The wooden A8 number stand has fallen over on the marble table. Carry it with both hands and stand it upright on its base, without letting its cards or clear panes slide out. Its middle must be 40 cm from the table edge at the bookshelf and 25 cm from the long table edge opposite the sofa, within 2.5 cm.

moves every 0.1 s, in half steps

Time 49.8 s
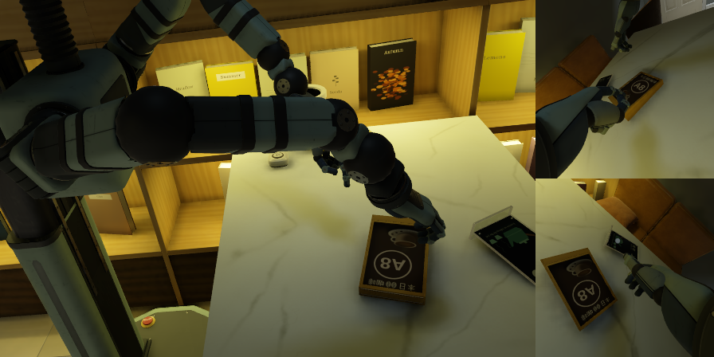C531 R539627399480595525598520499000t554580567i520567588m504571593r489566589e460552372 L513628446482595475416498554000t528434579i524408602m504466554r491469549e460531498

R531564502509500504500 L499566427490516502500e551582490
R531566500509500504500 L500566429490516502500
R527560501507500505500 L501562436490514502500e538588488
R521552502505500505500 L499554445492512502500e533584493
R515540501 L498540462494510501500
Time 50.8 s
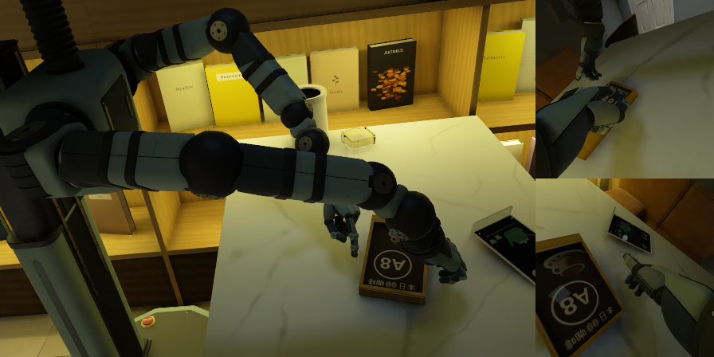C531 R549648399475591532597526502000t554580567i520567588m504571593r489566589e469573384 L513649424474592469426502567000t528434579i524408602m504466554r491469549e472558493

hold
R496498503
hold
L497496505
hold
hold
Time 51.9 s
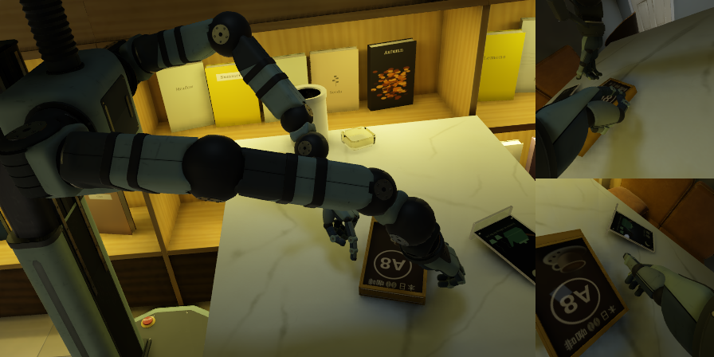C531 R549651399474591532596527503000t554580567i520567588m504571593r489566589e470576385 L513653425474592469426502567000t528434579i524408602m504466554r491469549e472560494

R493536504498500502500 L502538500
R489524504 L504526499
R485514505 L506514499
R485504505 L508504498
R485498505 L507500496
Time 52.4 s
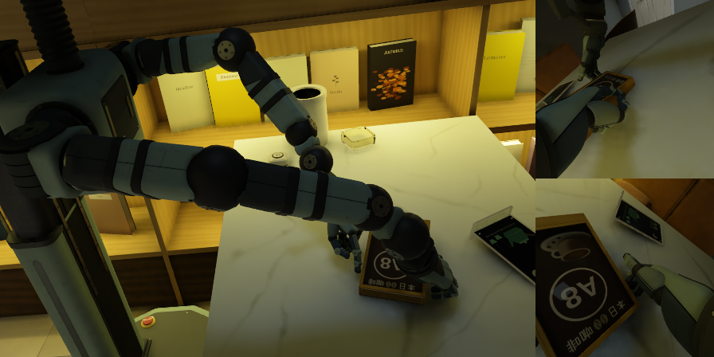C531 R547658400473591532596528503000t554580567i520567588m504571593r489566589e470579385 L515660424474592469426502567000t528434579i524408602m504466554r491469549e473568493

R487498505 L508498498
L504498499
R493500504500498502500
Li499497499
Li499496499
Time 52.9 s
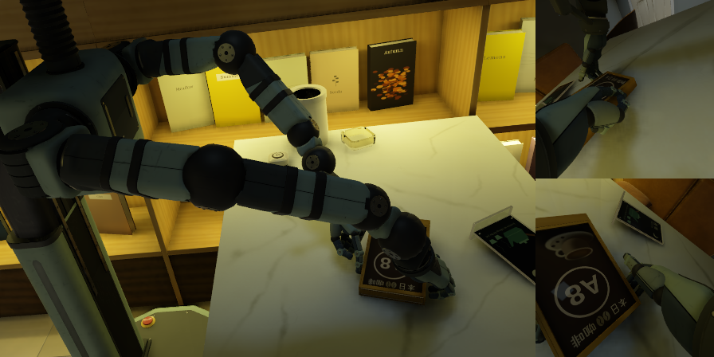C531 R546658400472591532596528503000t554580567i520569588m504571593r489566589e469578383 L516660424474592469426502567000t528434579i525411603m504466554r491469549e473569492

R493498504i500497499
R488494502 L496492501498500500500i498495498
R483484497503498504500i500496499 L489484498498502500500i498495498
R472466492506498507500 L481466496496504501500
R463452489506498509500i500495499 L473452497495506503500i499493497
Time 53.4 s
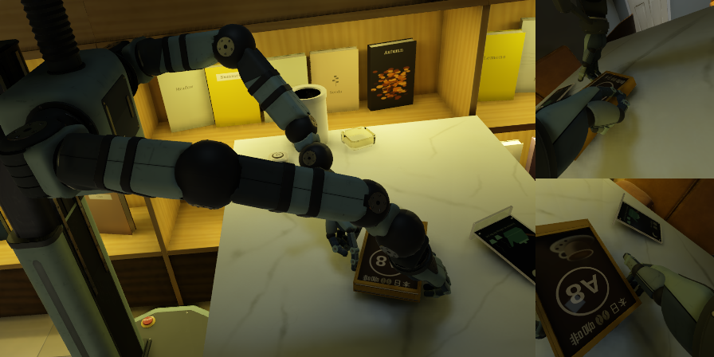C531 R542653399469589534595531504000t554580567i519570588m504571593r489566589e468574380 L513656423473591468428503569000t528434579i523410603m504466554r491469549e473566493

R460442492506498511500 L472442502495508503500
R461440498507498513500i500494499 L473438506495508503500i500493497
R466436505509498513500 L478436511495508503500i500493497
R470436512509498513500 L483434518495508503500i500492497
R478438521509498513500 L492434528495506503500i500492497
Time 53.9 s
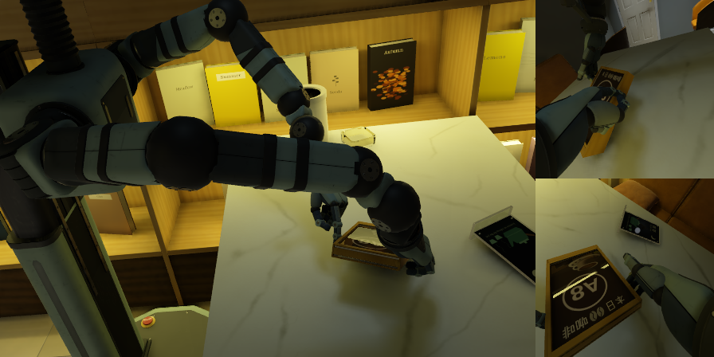C531 R534637399460583540591541507000t554580567i519568588m504571593r489566589e463562374 L506640425467588466434504575000t528434579i524409603m504466554r491469549e471552498

R486440531508498511500 L500436539493506504500
R496448542508498511500 L510444547494504501500i500491496
R504456550508498511500 L519452553494502501500
R514468556512498508500i501496500 L526462558494502501500
R519478561513500505500i501496501 L531470561i500490496
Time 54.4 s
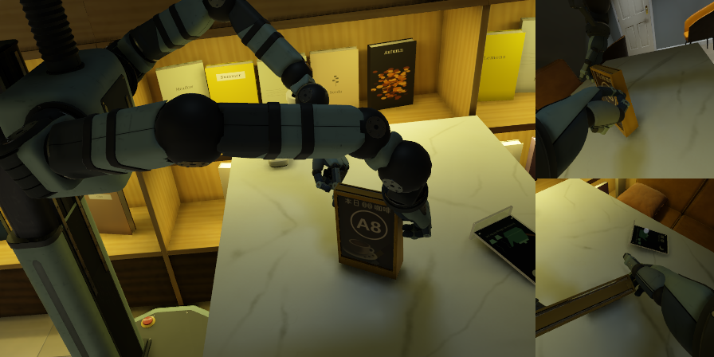C531 R536625410454575547588547511000t554580567i519567587m504571593r489566589e466558381 L510628439464586464436506577000t528434579i524410603m504466554r491469549e470545509

R519480563513502505500 L529472561496500501500
R515474564511502504500e523522554 L525468560i500489495
R506460560507498503500e519508551 L518456558
R496452552 L508448549498498500500
R488450543500496502500 L497448537i500489495
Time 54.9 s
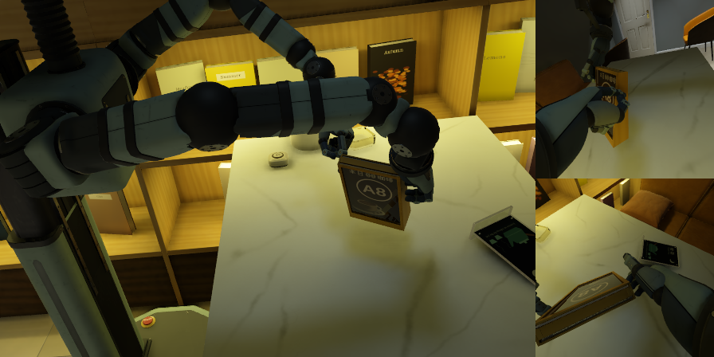C531 R540616424452571552586549513000t554580567i520568588m504571593r489566589e470559392 L514619453463585462437507577000t528434579i524409602m504466554r491469549e469541520

R483456536 L492454528498500500500i500489495
R483472526500496502500 L492468520
R486486519i500496499 L495482513i499488495
L499492506
hold
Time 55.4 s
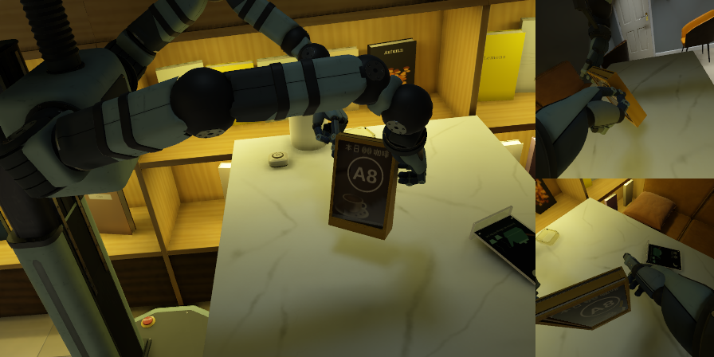C531 R539611428451571551586549514000t554580567i519568588m504571593r489566589e469555394 L512614457462584462437507578000t528434579i525407602m504466554r491469549e466537524

Ri500496500 Li498488494
Li498489494
hold
hold
Li499489494
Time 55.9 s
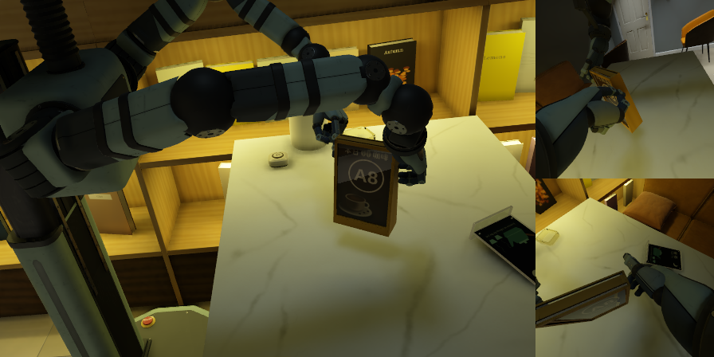C531 R539611428451571551586549514000t554580567i519568588m504571593r489566589e469555394 L512614457462584462437507578000t528434579i524408602m504466554r491469549e466537524

hold
hold
R488500519500496502500 L497494513498498500500i499490495
R481498537 L492494528
R472498563498494502500 L483496555498500500500
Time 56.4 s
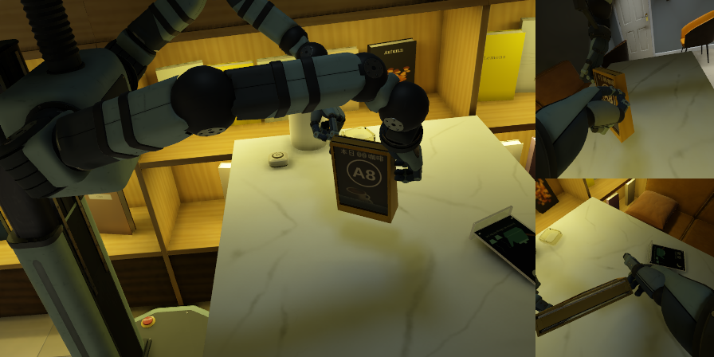C531 R537611432450570550585550515000t554580567i519568588m504571593r489566589e469554394 L511614462461584462438507578000t528434579i524408602m504466554r491469549e465536526

R464496583497492505500 L473496577498500500500i499491496
R459496596497492505500 L470496590498500502500
R457498601497494505500 L466496595498500502500i500491496
R457502599497496505500 L468500592498500502500
R459510596499496504500i501495500 L469508588498500502500
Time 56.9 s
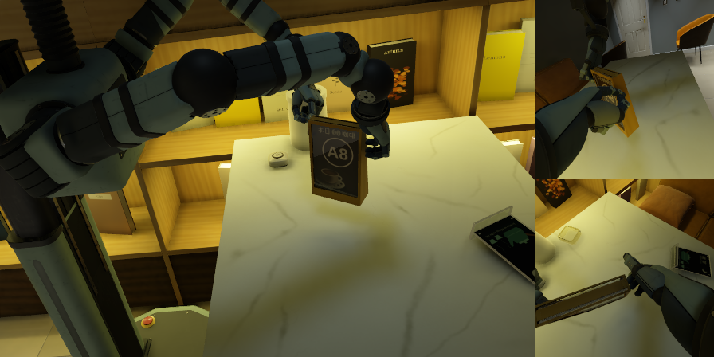C531 R528611456445570546583554516000t554580567i519568588m504571593r489566589e469551401 L502615486459583461438506578000t528434579i524408602m504466554r491469549e458533541

R464528583498496502500 L473528575498500502500
R471548565498496502500 L479544557500500502500
R479552539 L488550533
R486548519i500496500 L498546511
R489538506 L500536498
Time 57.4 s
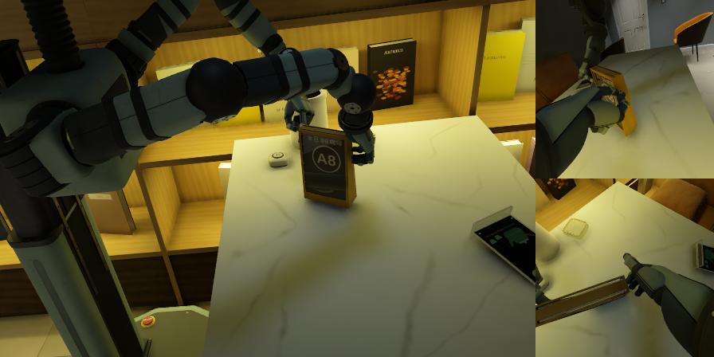C531 R524623467444570544582556516000t554580567i519567588m504571593r489566589e471556406 L498627497458582461439505579000t528434579i524408602m504466554r491469549e459539547

R491528504 L501526496i499491497
R491518506 L501516496
R491516506i500498501 L502510498i498491496
R491512504i500499501 Li497490495
hold
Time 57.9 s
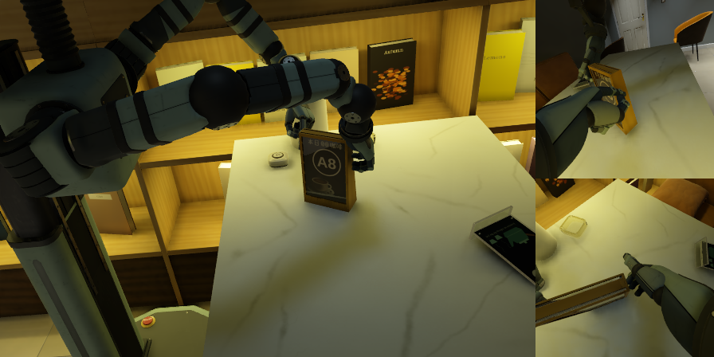C531 R525626467444570544582555516000t554580567i519565587m504571593r489566589e472559406 L498630498458582461439506579000t528434579i526407602m504466554r491469549e461542547

Ri500500502
Li497490495
Ri500500502 Li497490495
hold
R485502489 L490498484i497491495
R476502464 L474498464
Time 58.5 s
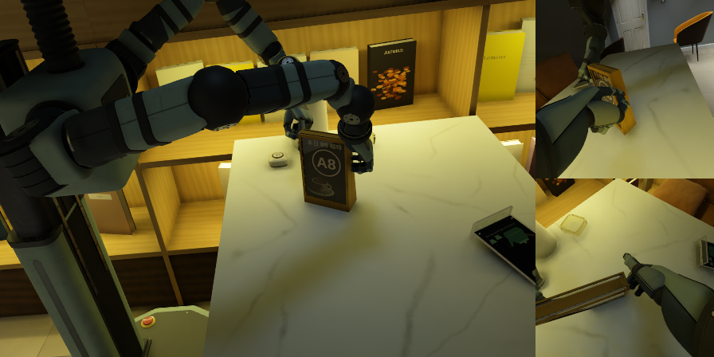C531 R523627465444570544582555516000t554580567i519568588m504571593r489566589e472559405 L497630496458582461439506579000t528434579i524405601m504466554r491469549e461541547

R483500457 L465498468i497492496
R503500467 L467498490i498494497
R522498477 L468498513i499499500
R529498482i500501499 L466496521i501506503
R523486475 L462484512i502508504
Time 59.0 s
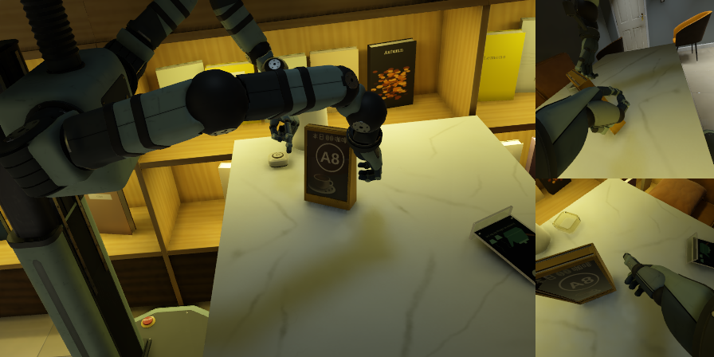C531 R527627458443570544581556517000t554580567i519567589m504571593r489566589e472559402 L488630496458582461438506578000t528434579i522402600m504466554r491469549e458537547

R512468461 L457468499498502502500i502507503
R502450449 L454452483i502504502
R491440447 L453440471
R486436450 L459438468
R483442457500502498500e486474472 L465444470498502502500i500501500
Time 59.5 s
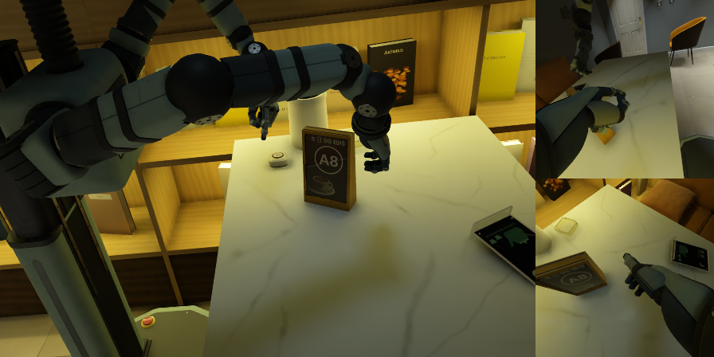C531 R527612445444570544582555517000t554580567i519567588m504571593r489566589e468551396 L477616490457581461439506579000t528434579i525407602m504466554r491469549e448525545

R485456468e489484478 L477456476
R488472480e492486489 L486470482
R492484489e496490499 L492484489
Re501496504
hold
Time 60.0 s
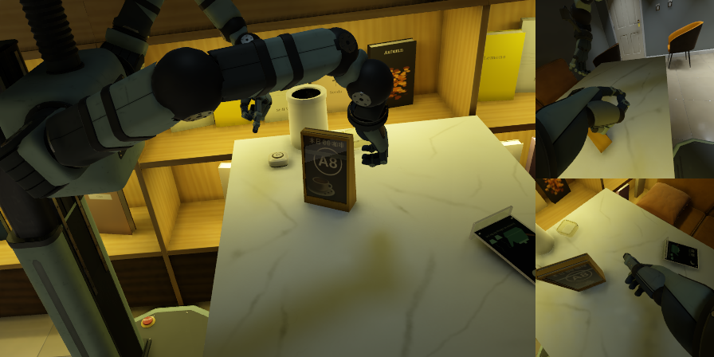C531 R525607441444570544582555516000t554580567i519567588m504571593r489566589e466547391 L474610487456581461439506579000t528434579i524408602m504466554r491469549e443520543

hold
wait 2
R496498499 L498498498
R494498499 L497498496
hold
hold
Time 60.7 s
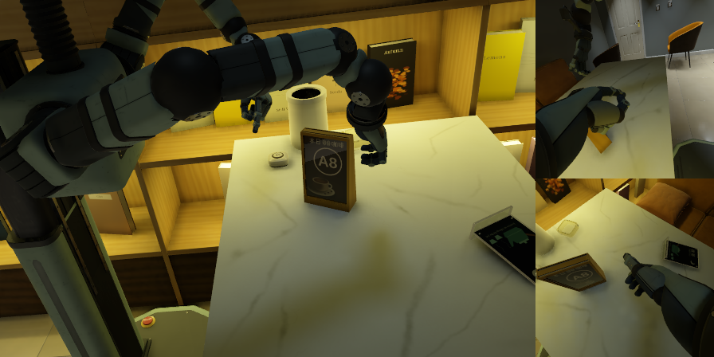C531 R525607441444570544582555516000t554580567i519567588m504571593r489566589e466547391 L474610487456581461439506579000t528434579i524408602m504466554r491469549e443520543

R498500500 L500500500
R500504508 L505506505
R502512522 L515512513
R507526543 L532524526
R511538563 L546536535
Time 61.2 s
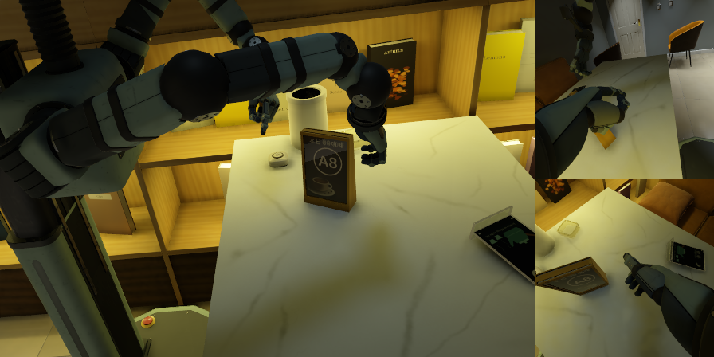C531 R526611448444570544582555516000t554580567i519567588m504571593r489566589e467549395 L479614491456581461439506579000t528434579i524408602m504466554r491469549e446523545

R511544573 L555542540502498498500
R507544572500500502500 L559542539
R501540563 L552538532
R496532550500500500500 L541532522
R495522534 L527522511
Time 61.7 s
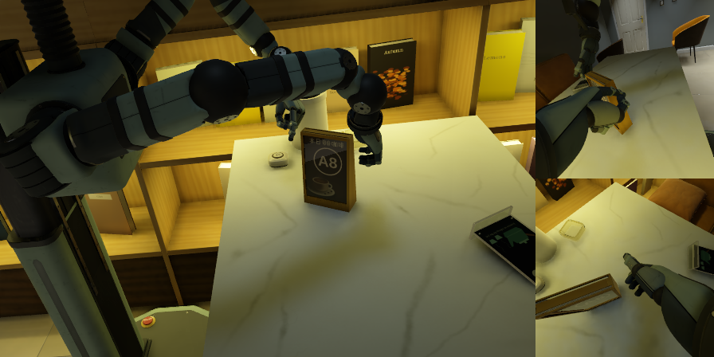C531 R528622465443570544581556516000t554580567i519567588m504571593r489566589e472558409 L494625500457581461439506579000t528434579i524408602m504466554r491469549e456536549

R494514520 L515514505502498498500
L506506501
hold
hold
hold
R490504502 L505502495
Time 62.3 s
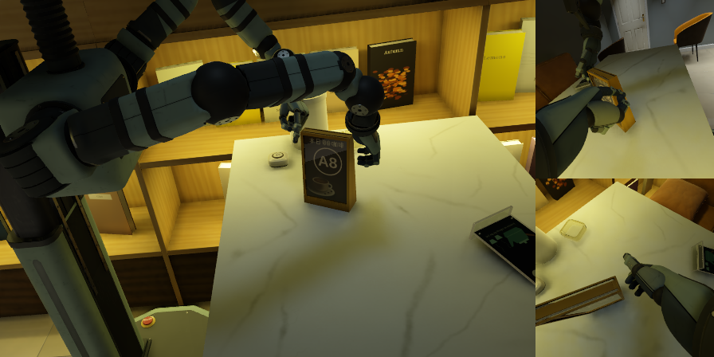C531 R528623467444570544581556516000t554580567i519567588m504571593r489566589e472559411 L495627500458582461438506578000t528434579i524408602m504466554r491469549e457538549

R483508508 L512506489
R483508508 L512506487
R487504505 L508504490
R488500502 L507500493
R488498502 L505498495
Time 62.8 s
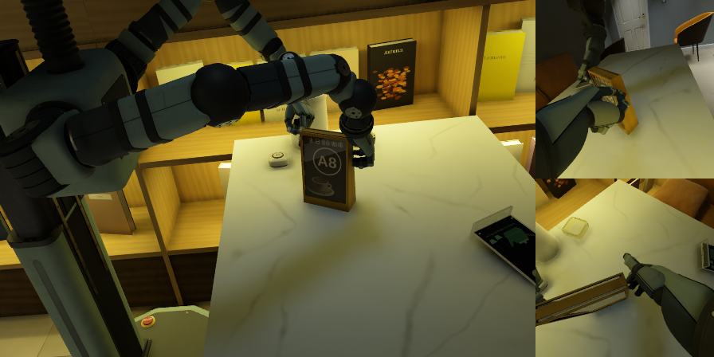C531 R525625469444570544582556516000t554580567i519568588m504571593r489566589e472559409 L499628498458582461438506579000t528434579i525409602m504466554r491469549e460541548

R490498502
Li499497499
hold
Ri500497501 Li499496498
R492498502
R492492502 L500490498i498495498
R492484502i501496500 L499482496
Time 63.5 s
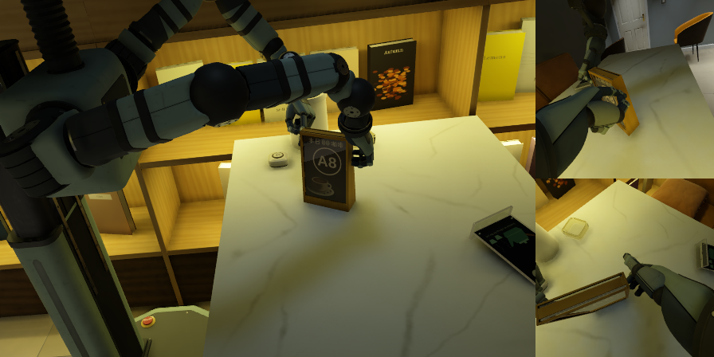C531 R525624469444570544582556515000t554580567i519570589m504571593r489566589e472558408 L499628498458582461439506579000t528434579i524411603m504466554r491469549e460540548

R489478498 L497478495
R487478495 L494478489i499493497
R483484487i501495499 L490484482i499492497
R481492479 L488490474
R481500475i500495499 L488498472i500491497
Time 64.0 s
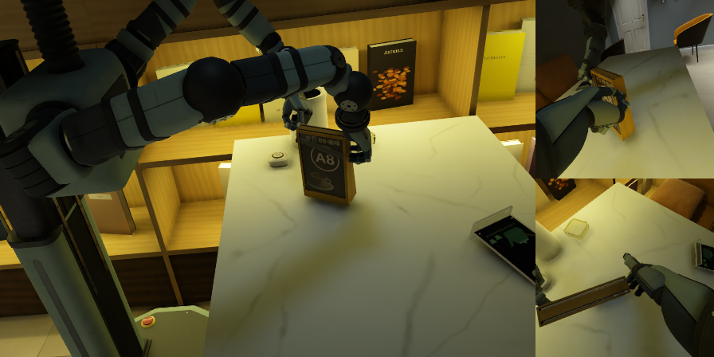C531 R523620466444570544582556515000t554580567i520569588m504571593r489566589e471555404 L497624495458582461439506579000t528434579i524411603m504466554r491469549e458537546

R481504477i500495500 L488502474i500491496
R483508485i500495500 L490508480i500491496
R486512493 L495512485
R489516498 L498514492i500490496
R490516502 L501512496
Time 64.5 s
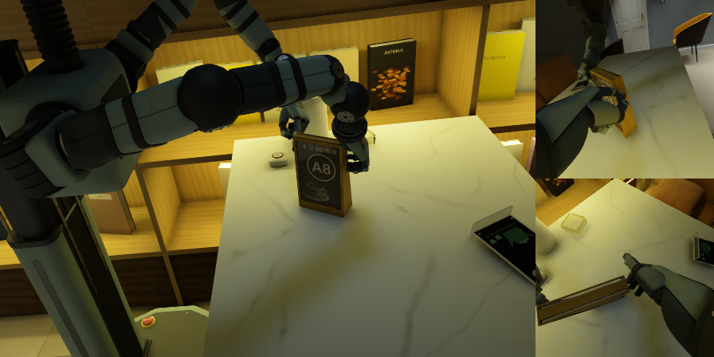C531 R521623461444570545582556515000t554580567i520567588m504571593r489566589e470556398 L495627491458582461439506579000t528434579i524410603m504466554r491469549e460537544

R491512504 L501508496i500489495
R490512502 L501508496
Ri500498502 Li498489495
Ri500499502 Li497489495
hold
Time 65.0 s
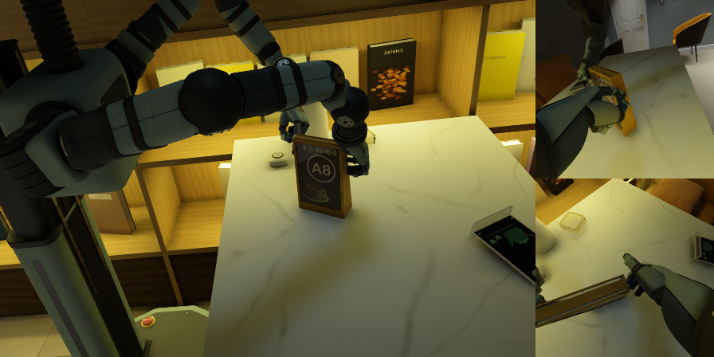C531 R521625461444570545582555515000t554580567i520566587m504571593r489566589e470557398 L494629491458582461439506579000t528434579i526409602m504466554r491469549e461539544

Ri500499502 Li496489495
Ri500500502
L504498497i496489495
R493502504 Li496489495
R496502509 L507500503i495489494
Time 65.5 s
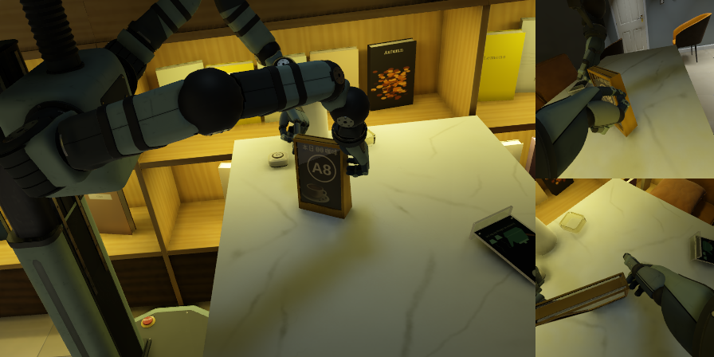C531 R521625462444570545582555515000t554580567i519568589m504571593r489566589e471557398 L494629491458582461439506579000t528434579i525409602m504466554r491469549e461539544

R499502515 L508500509
R500502512 L506498509i496489494
R499502504 L501498506i497490496
R505502495 L491498506i498491496
R516502487i500498500 L480498510i498491496
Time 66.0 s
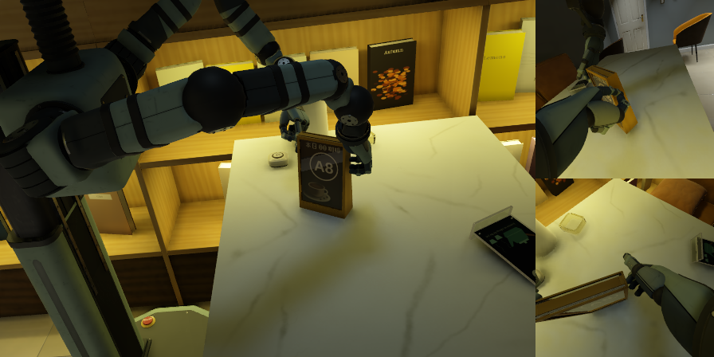C531 R523625463444570544582556516000t554580567i519567589m504571593r489566589e471558401 L494629493458582461439506579000t528434579i522401599m504466554r491469549e460539546

R523498481500498500500 L471496516i499494497
R526494478i500501499 L465494517i501502501
R520484469 L459484510i503508504
R512468459 L457468499i503509505
R502450451 L456450483500502502500i502508503
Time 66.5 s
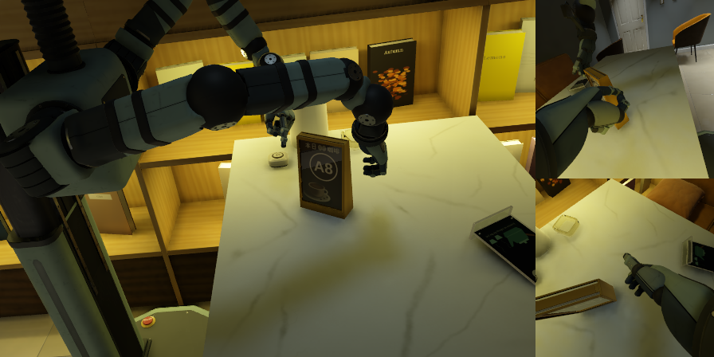C531 R529622456443570544581556517000t554580567i519567588m504571593r489566589e471557404 L485626496458582460438506578000t528434579i523403600m504466554r491469549e454533547

R491438447 L455438470498502502500
R484436450 L459438468
R483442457500500498500 L465444470
R485458468 L475458477498502502500
R488474482 L487474484
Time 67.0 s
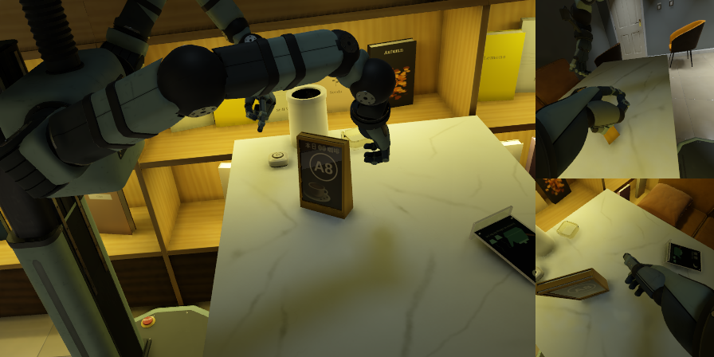C531 R526607444444570544582555516000t554580567i519567588m504571593r489566589e467547395 L476611489457581460439506579000t528434579i524408601m504466554r491469549e444521545

R494486491 L494486491
hold
hold
hold
hold
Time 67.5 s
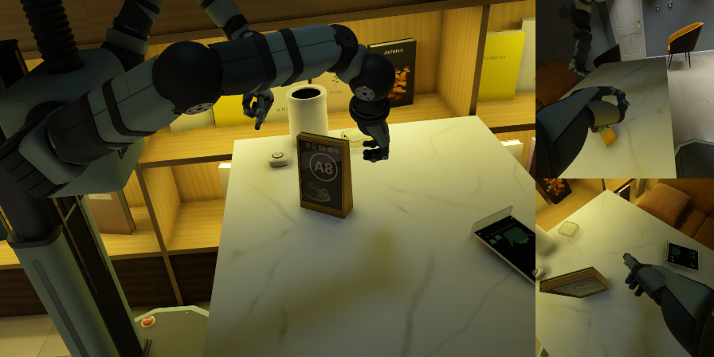C531 R526606443444570544582555516000t554580567i519567588m504571593r489566589e466546394 L475609488456580460439506579000t528434579i524408601m504466554r491469549e442520544

hold
hold
hold
hold
hold
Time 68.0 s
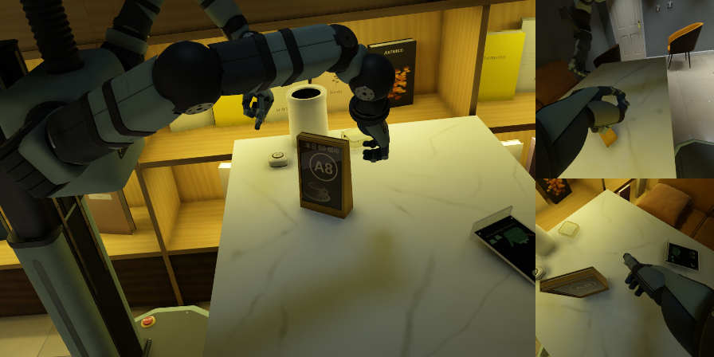C531 R526606443444570544582555516000t554580567i519567588m504571593r489566589e466546394 L475609488456580460439506579000t528434579i524408601m504466554r491469549e442520544

done
